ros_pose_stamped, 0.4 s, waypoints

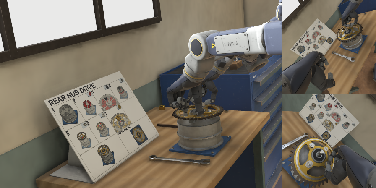R 410 -98 134, 0 1 -100, 100 0 0, 5, tips 18 32 106, 19 60 108, 6 45 63, -10 42 56, -22 42 51. L 393 220 202, 0 0 -100, -76 65 0, 15, tips 18 -26 106, 17 -68 108, 6 -43 74, -10 -40 66, -21 -39 60. Base. Camera 171 1263 544, 32 -92 -24, -95 -29 -12
right_pose: {position: {x: 0.4097, y: -0.0984, z: 0.1339}, orientation: {x: -0.708, y: -0.707, z: -0.005, w: 0.001}}
right_gripper: {position: 0.0053}
right_thumb: {thumb_x: 0.0180, thumb_y: 0.0324, thumb_z: 0.1063}
right_index: {index_x: 0.0186, index_y: 0.0602, index_z: 0.1078}
right_middle: {middle_x: 0.0063, middle_y: 0.0453, middle_z: 0.0627}
right_ring: {ring_x: -0.0100, ring_y: 0.0423, ring_z: 0.0561}
right_little: {little_x: -0.0219, little_y: 0.0419, little_z: 0.0512}
left_pose: {position: {x: 0.3932, y: 0.2198, z: 0.2021}, orientation: {x: 0.420, y: -0.908, z: 0.000, w: 0.001}}
left_gripper: {position: 0.0147}
left_thumb: {thumb_x: 0.0176, thumb_y: -0.0259, thumb_z: 0.1062}
left_index: {index_x: 0.0171, index_y: -0.0681, index_z: 0.1075}
left_middle: {middle_x: 0.0058, middle_y: -0.0431, middle_z: 0.0742}
left_ring: {ring_x: -0.0099, ring_y: -0.0399, ring_z: 0.0659}
left_little: {little_x: -0.0212, little_y: -0.0389, little_z: 0.0597}
base: {forward: 0.0000, left: 0.0000, turn_left: 0.000}

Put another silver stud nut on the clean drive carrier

right_pose: {position: {x: 0.4087, y: -0.0975, z: 0.1324}, orientation: {x: -0.840, y: -0.542, z: -0.001, w: -0.001}}
right_gripper: {position: 0.0000}
right_thumb: {thumb_x: 0.0170, thumb_y: 0.0364, thumb_z: 0.1043}
right_index: {index_x: 0.0193, index_y: 0.0548, index_z: 0.1056}
right_middle: {middle_x: 0.0063, middle_y: 0.0445, middle_z: 0.0624}
right_ring: {ring_x: -0.0100, ring_y: 0.0433, ring_z: 0.0561}
right_little: {little_x: -0.0214, little_y: 0.0415, little_z: 0.0512}
left_pose: {position: {x: 0.3933, y: 0.2199, z: 0.2021}, orientation: {x: 0.420, y: -0.908, z: 0.000, w: 0.000}}
left_gripper: {position: 0.0149}
left_thumb: {thumb_x: 0.0182, thumb_y: -0.0260, thumb_z: 0.1063}
left_index: {index_x: 0.0170, index_y: -0.0680, index_z: 0.1073}
left_middle: {middle_x: 0.0058, middle_y: -0.0433, middle_z: 0.0745}
left_ring: {ring_x: -0.0099, ring_y: -0.0399, ring_z: 0.0658}
left_little: {little_x: -0.0209, little_y: -0.0388, little_z: 0.0598}
